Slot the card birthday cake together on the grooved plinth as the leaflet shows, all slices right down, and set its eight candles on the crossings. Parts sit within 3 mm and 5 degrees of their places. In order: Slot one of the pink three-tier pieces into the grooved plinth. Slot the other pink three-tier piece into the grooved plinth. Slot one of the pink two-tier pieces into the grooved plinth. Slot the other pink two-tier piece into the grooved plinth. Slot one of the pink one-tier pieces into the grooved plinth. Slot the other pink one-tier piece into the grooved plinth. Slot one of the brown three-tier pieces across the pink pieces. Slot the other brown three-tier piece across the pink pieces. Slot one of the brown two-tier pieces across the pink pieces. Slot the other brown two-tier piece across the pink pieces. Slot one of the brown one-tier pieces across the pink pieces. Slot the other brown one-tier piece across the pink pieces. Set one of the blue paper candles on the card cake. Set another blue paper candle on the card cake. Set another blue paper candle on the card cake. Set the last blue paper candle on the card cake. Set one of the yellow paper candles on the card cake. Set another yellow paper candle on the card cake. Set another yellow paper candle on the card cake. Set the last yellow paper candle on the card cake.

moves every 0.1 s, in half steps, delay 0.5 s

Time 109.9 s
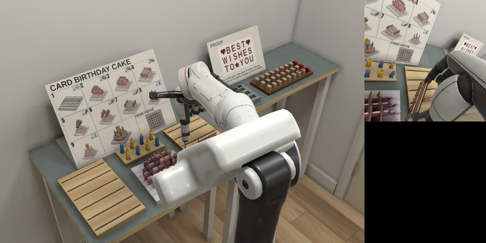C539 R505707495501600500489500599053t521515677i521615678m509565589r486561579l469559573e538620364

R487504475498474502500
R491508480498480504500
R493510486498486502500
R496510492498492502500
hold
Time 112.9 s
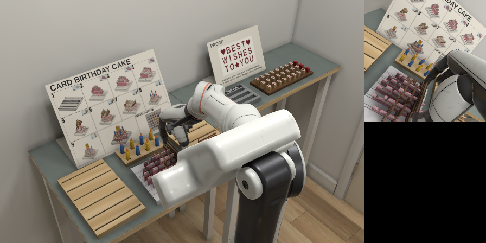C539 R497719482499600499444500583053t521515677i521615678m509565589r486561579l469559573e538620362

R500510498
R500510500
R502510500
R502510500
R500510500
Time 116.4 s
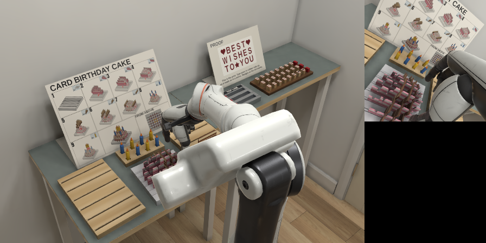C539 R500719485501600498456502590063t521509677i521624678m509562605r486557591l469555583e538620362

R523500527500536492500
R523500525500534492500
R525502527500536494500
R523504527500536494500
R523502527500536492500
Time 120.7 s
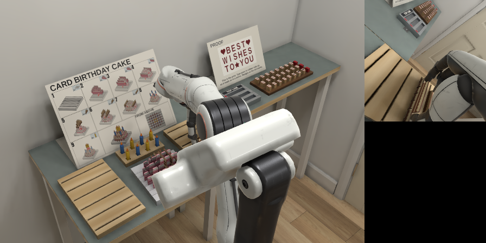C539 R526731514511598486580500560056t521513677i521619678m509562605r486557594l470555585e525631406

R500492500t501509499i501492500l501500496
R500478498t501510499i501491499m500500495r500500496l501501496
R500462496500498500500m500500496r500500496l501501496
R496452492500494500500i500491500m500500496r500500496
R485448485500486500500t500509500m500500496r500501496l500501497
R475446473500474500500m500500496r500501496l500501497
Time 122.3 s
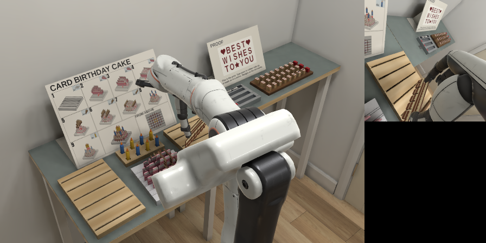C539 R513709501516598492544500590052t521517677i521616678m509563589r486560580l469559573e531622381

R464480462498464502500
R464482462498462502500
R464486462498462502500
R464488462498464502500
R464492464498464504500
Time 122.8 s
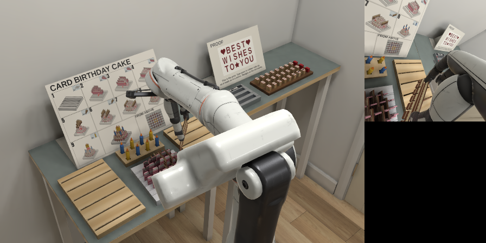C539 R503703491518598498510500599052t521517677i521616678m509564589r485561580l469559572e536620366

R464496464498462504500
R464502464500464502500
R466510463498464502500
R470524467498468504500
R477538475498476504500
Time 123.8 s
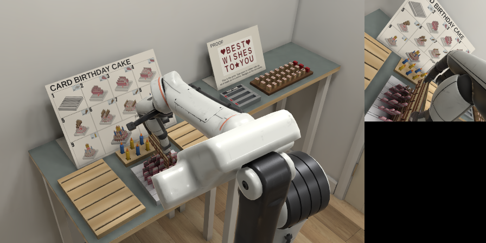C539 R484704472515598509446500584052t521517677i521616678m509564589r485561580l469559572e544621352

hold
hold
hold
hold
R500500502
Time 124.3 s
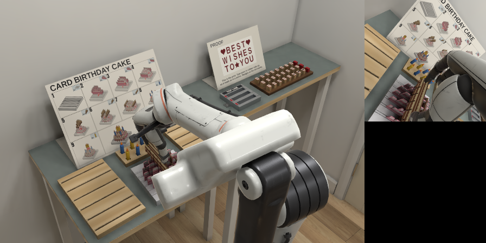C539 R483710472514599509444501583052t521517677i521616678m509564589r485561580l469559572e544621352

R500504504502498500500
R502508504t499509499i501490499
R502510500
R502510500
R500510500
R500510500
R500510498
R502510498
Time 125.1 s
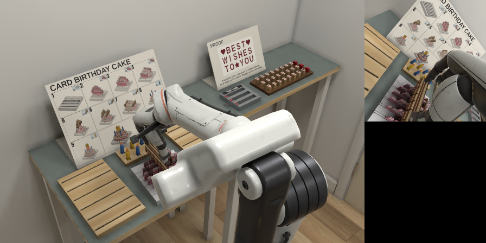C539 R483711472514598510443500582052t521516677i521616678m509564589r485561580l469559572e543621353

R502510500
R500510500
R500510500
R500512500
R502512500
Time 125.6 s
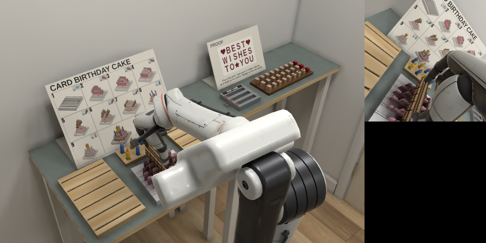C539 R483714472514598510443500582052t520516676i521615678m509564589r485561580l469559572e543621354

R502510500
R502508500
R500510500t502510500i501492500
R500510500
R500510500
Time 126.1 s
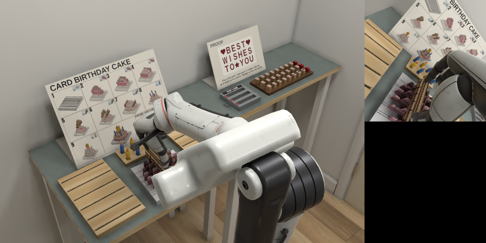C539 R483717472514598510443500582052t520516676i521615678m509564589r485561580l469559572e543620355

R500510500
R502510498
R502510498
R502510500
R500512500
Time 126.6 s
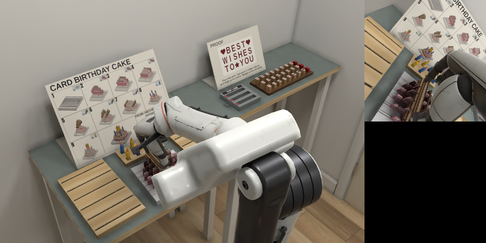C539 R483720472514598510443500582052t521517677i522616678m509564589r485561580l469559572e542620356

R500512500
R500510500
R502508500
R502508500
R500510500
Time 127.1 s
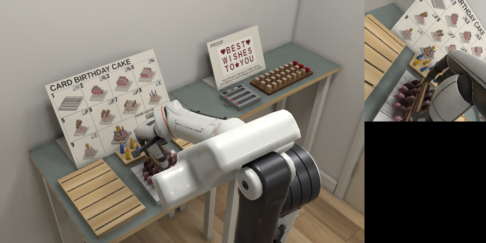C539 R483723472514598510443500582052t521517677i522616678m509564589r485561580l469559572e541620357

R500510498
R500506498
R502502500
hold
hold
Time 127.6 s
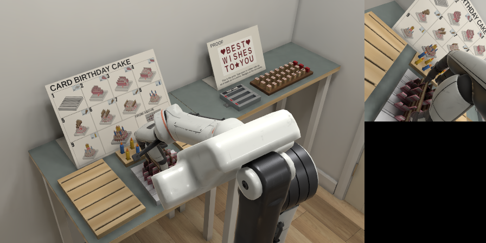C539 R483726472514598510443500582052t521517677i522616678m509564589r485561580l469559572e541620358

hold
Rt500504500i500495500
Rt499500500i500499500
Rt500499500i500501500
Rt500499500i500502500
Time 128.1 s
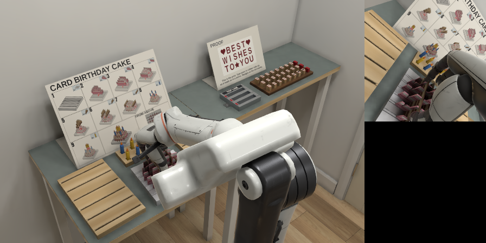C539 R483727472514598510443500582054t521515677i522617678m509564589r485561580l469559572e541620358

Rt500498500i500502500
Rt500497500i500503500
Rt500496500i500503500
Rm500498507r501497504l501498505
R500490500t500499500m500497510r500498504l500498504
R500476498m500498512r500497509l501497508
R506462502500504500500m500500509r500499506
R514458507500512502500m500501506l501500504
R525464515500520502500t500494500i500506500r500500503l501500502
R535478522500528502500t500488500i500512500m500500502r500500503l501500503
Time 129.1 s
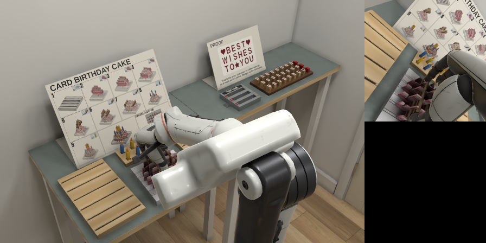C539 R483727472514598510443500582059t521511677i522621678m509563593r486559582l469558575e541620358

R539488526500534504500r500500503
R541492528500536504500t500494500r500500503l500500502
R543494528502538504500r500499502
R543496528502538502500
R543498526502536502500
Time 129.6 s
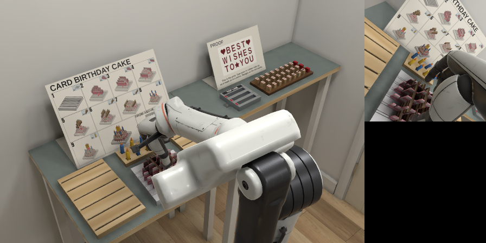C539 R487718474514599509453499588064t521508677i521625678m509562604r486558590l470556582e542620355

R543498528502536502500
R545500528500536502500
R541502526500536502500
R543504526502536502500
R543504526502536502500
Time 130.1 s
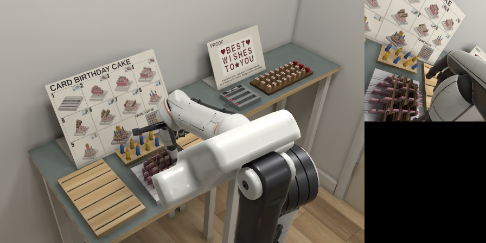C539 R498717482511599504485497599077t521500677i522633678m509562605r486557594l469555584e540620358

R543504528502536502500
R543506526500536502500
R543508526500536502500
R543512526502536502500
R541514526502536502500
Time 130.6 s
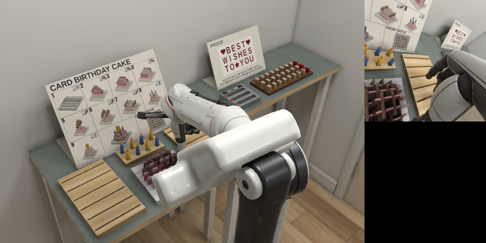C539 R509717489508600502519497598076t521500677i522633678m509562605r486557594l469555585e538620364

R543514526500536504500
R541518526500536504500
R541522524502534502500
R535528522502530500500
R531534519500526502500
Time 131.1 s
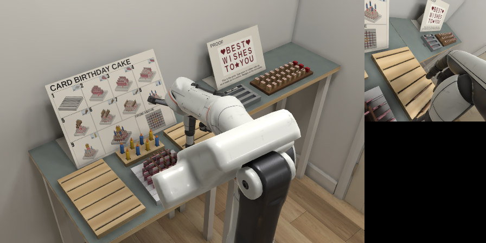C539 R521719496504600500551498586076t521500677i522633678m509562605r486557594l469555585e535620373

R523534513500518502500
R512530505500510500500
R504518502502504498500
hold
hold
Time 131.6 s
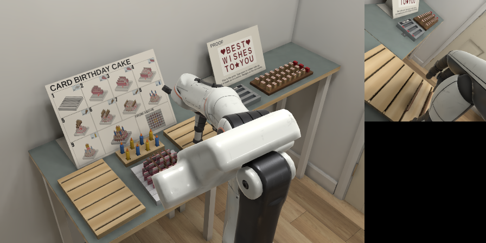C539 R531725503501600500575500566076t521500677i522633678m509562605r486557594l469555585e532623385

R502498498
hold
R500504498
R500512498
R500520498
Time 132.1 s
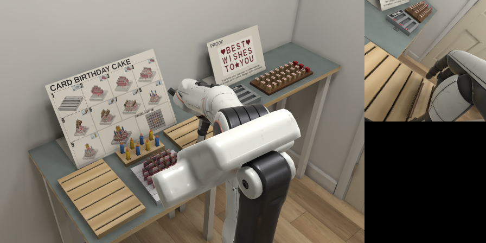C539 R533731504500600500580500560076t521500677i522633678m509562605r486557594l469555585e532624389

R500524498
R500522498
R500514500
R500508500
hold
hold
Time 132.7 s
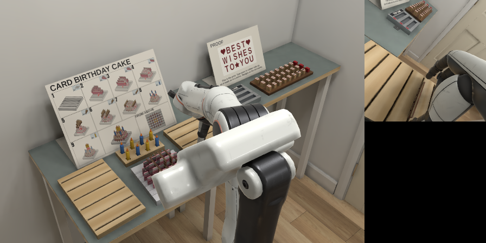C539 R533734504500600500580500560076t521500677i522633678m509562605r486557594l469555585e531624390

Rt500502500i500498500
Rt500504500i500496500
hold
Rt500504500i500496500
Rt500504500i500496500
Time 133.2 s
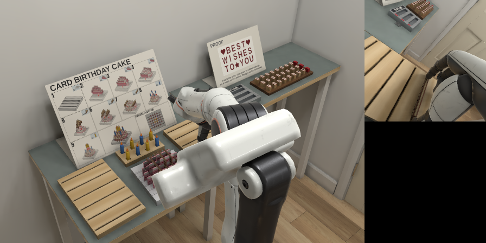C539 R533737504500600500580500560076t521500677i522633678m509562605r486557594l469555585e531624391

Ri500496500
Rt500504500i500496500
Rt500504500i500496500
Rt500499500i499500500
Rt500503500i500496500m500500499r500500499l501500499
Rt500507500i500492500m500499495r500500496l501501496
Rt500508500
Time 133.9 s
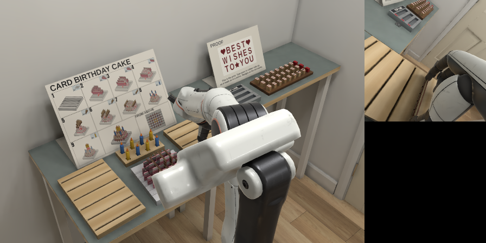C539 R533737504500600500580500560065t521507677i521625678m509562605r486557594l469555585e531624391

R500496498t500510500i501491500m500500495r500500496l501501496
R500486498i501491500m500500495r500500496l501501497
R500472498r500500496l501501497
R498466496500496502500m500500496r500501496l500501497
R494466494500490502500m500500496r500501496l500500497
R488470491500480500500m500500496r500501496l500501497
R481476485500470500500m500501496r500501496l500501497
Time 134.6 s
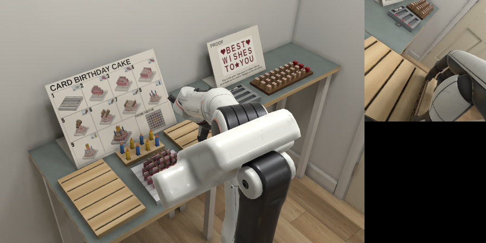C539 R533736504500600500580500561063t521508677i522624678m509561598r486557588l470557579e531624391

R477480483500466500500
R477482483500464500500m500502498r499502498l500501498
R475484483500464502500
R475486483500464502500
R475488483500464502500m500501499r500502499
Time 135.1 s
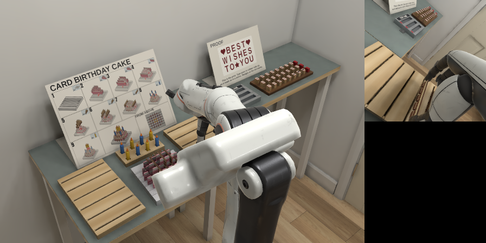C539 R530728502500600500570500571063t521508677i522624678m509561592r486558582l470558574e533622383

R477488483500464502500
R477488483500464502500
R475490483500464502500
R475490483500464502500
R477490483500464502500
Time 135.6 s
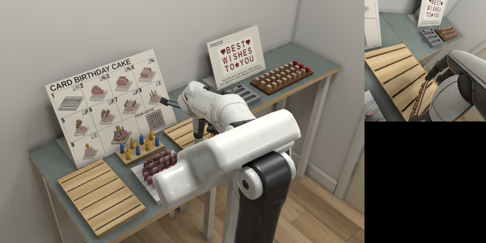C539 R524725498500600500542500591064t521508677i522624678m509564590r486560580l469559573e536620373

R477492483500464502500
R475494483498464502500
R475492483498464502500
R475494483500464502500
R475496483500464504500
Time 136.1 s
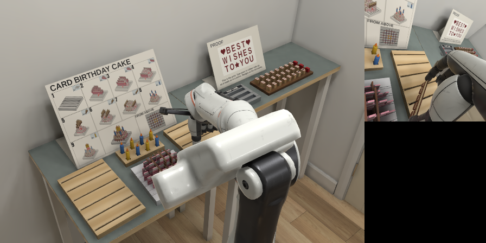C539 R517722494501600500509500600064t521508677i522624678m509564589r486561580l469559572e537620366

R475498483498464504500
R477498483498464502500
R477500485498466502500
R479502487498470504500
R484504491500476504500
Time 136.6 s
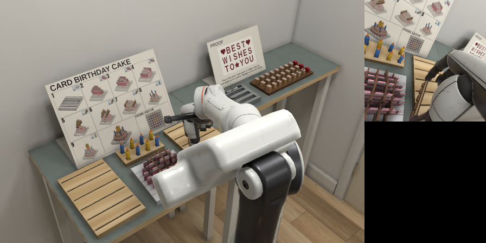C539 R510721489501600500475500597064t521508677i522624678m509564589r486561580l469559572e538620363

R490508492500484502500
R494510494498490502500
R496506496
hold
hold
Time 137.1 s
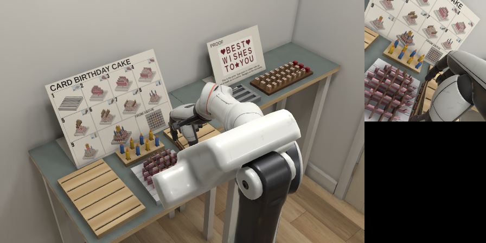C539 R505721486500600500448500586064t521508677i522624678m509564589r486561580l469559572e538620364

hold
hold
R498500498
R494502496
R492502496502500498500
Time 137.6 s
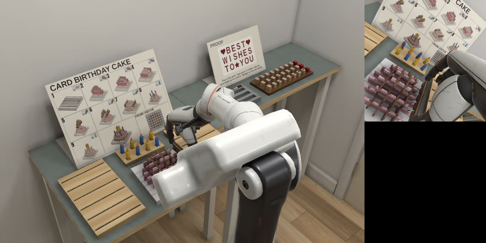C539 R503722485499600499444501583064t521508677i522624678m509564589r486561580l469559572e538620366

R494502496
R496506496
R500508498
R500510500
R500508500
R500508500
R502508500
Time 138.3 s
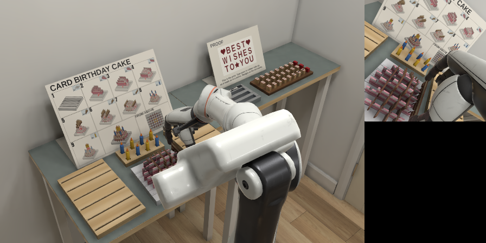C539 R502723484501600500444500583064t521508677i522624678m509564589r486561580l469559572e538620365

R502510498
R500510498
R500510500
R500510500
R502508498
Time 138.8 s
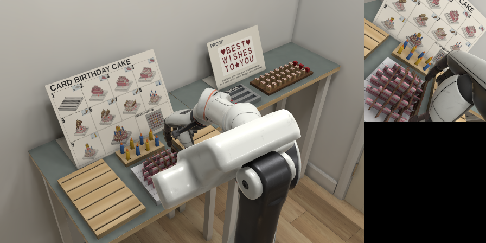C539 R502726484500600500444500583064t521508677i522624678m509564589r486561580l469559572e537620367

R502508498
hold
R500502500
R500500500
hold
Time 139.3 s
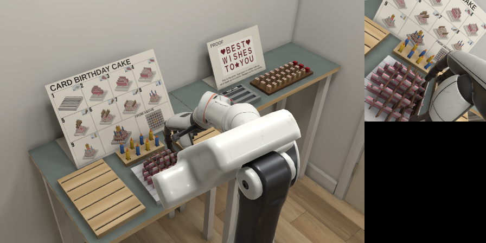C539 R502729484500600500444500583064t521508677i522624678m509564589r486561580l469559572e537620368

hold
hold
Rt501505500i500495500
Rt500499500i500499500
Ri500501500
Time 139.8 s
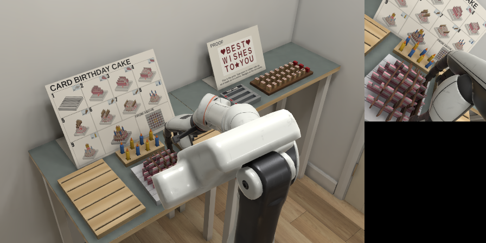C539 R502730484500600500444500583065t521508677i522624678m509564589r486561580l469559572e537620368

Rt500499500i500502500
Rt500498500i500503500
Rt500497500i500503500
Rt500497500i500504500m500500501r500500501l500500501
Rm500499507r500500504l500499502
Rm500499508r500499506l501497507
Rm500500508r500495507l500498504
R502492500500502500500m500500508r500497508l501498507
R504478500500504498500m500499507r500498506l501499506
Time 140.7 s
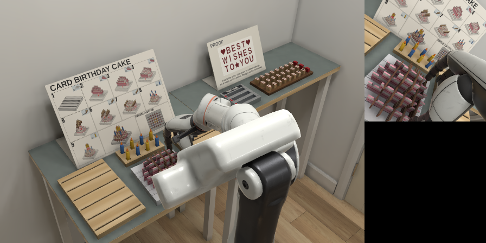C539 R502730484500600500444500583070t521504677i521628678m509564589r486561580l469559572e537620368

R510472502500512496500t500497500i500503500m500499505r500501505
R518478503498522496500m500499503r500500503
R526488507498530494500l500500501
R530492509500536492500l500500501
R531494511500536492500
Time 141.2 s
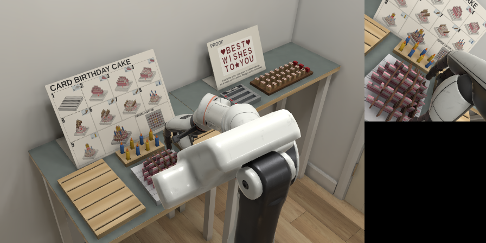C539 R502729484500600500445500584072t521503677i521630678m509563601r486557590l469556580e537620367

R531496511500536490500
R531498511498536490500
R530498509500536490500
R533500511500536490500
R533500511500536490500
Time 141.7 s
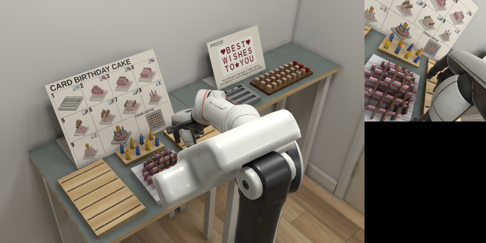C539 R508725486504600498468503595076t521500677i521633678m509562605r486557594l470556584e538620364

R533502511500536490500
R532502509500536490500
R532504509498538490500
R531504511498536490500
R531506511498536490500
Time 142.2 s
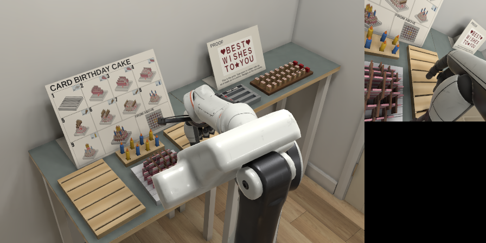C539 R517724489510599494502506600076t521500677i521633678m509562605r486557594l470556585e537620366

R532506509498536490500
R532508509498536490500
R533510511498536490500
R533510511498536490500
R532510509498536490500
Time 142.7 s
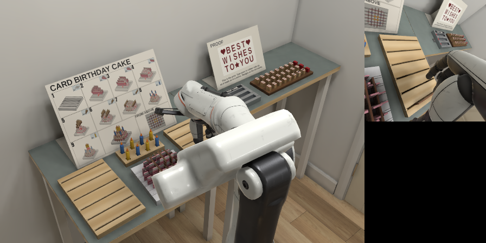C539 R526725491514598489536506593076t521500677i521633678m509562605r486557594l470556585e535620374

R528512507498532492500
R524514507498526492500
R518514505498520494500
R512514501498514496500
R508510500500508498500
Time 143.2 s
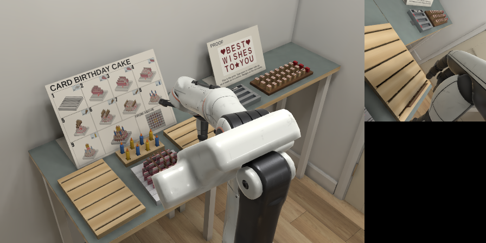C539 R535727494516597482566503575076t521500677i521633678m509562605r486557594l470556585e532623386

R504506500500502498500
hold
hold
hold
R500506498
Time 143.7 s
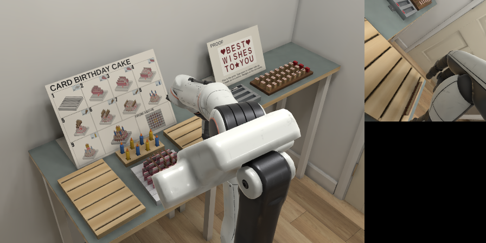C539 R540730495516596478580501560076t521500677i521633678m509562605r486557594l470556585e530625394

R498516498
R498524498
R500522500
R500518500
R500512498
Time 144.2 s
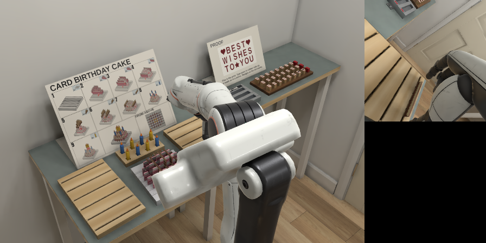C539 R540731495517596478580500560076t521500677i521633678m509562605r486557594l470556585e530626394

hold
R502500498
hold
Rt500505500i500494500
hold
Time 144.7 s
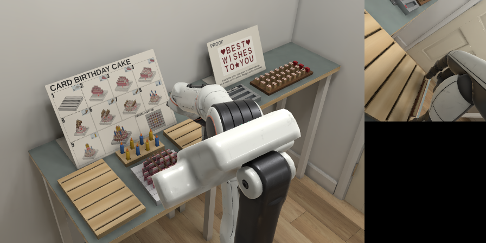C539 R540737495517596477580500560076t521500677i521633678m509562605r486557594l470556585e529627397

Rt500505500i500494500
Rt500505500i500494500
Rt500505500i500494500
Rt500505500i500494500
Rt500503500i500496500m500500499
Rt500507500i500493500m500500496r500500496l501500497
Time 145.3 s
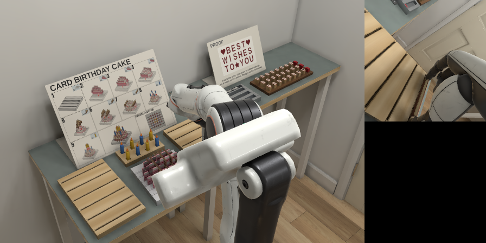C539 R540737495517596478580500560068t521505677i521627678m509562605r486557594l470556585e529627397

Rt500509501i500491501m500499495l501501496
Rm500500495r500500496
R500492500t501510500i501489500m500500495r500500496l501501496
R500480500m500500496r500500496
R498466498500498500500m500500496r500500496l500501497
R492460494500494500500t500511500m500500496r499501496l500501497
R479458489500486500500
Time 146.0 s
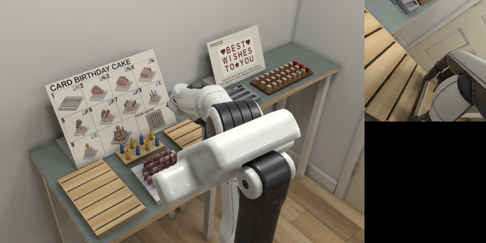C539 R540737495517596478580500560064t521507677i521623678m509561601r486557590l470556581e529627397

R465456482500476500500m500500496r500501496l500501497
R455458476500470500500
R451460474500466500500m500501497r500501497l500501497
R449462476500464502500
R449464476498466502500m500502498r499502499
